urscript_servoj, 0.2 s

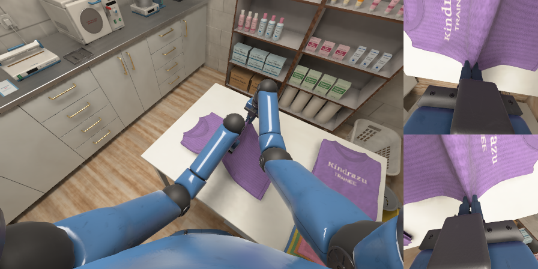R joints 6 41 63 5 -100 -144, 675 -253 934, 7 8 -99, 64 76 11, 8. L joints -40 29 84 -7 -112 -3, 489 -96 935, 7 8 -99, -64 -76 -11, 7. Torso joints 706. Base. Head 0 55. Camera 103 0 1621, 57 0 -82, 0 -100 0
servoj([0.0961, 0.7104, 1.0939, 0.0918, -1.7424, -2.5165]) # right
rq_move(232) # right
servoj([-0.6996, 0.4977, 1.4688, -0.1208, -1.9625, -0.0500]) # left
rq_move(237) # left
set_torso([0.706])
set_base([0.000, 0.000, 0.0000])
set_head([-0.0024, 0.9596])

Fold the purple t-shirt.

servoj([0.1278, 0.6804, 1.1970, 0.1496, -1.7657, -2.4862]) # right
rq_move(244) # right
servoj([-0.7224, 0.5194, 1.4819, -0.2045, -1.9953, -0.1100]) # left
rq_move(242) # left
set_base([0.000, 0.000, -0.0002])
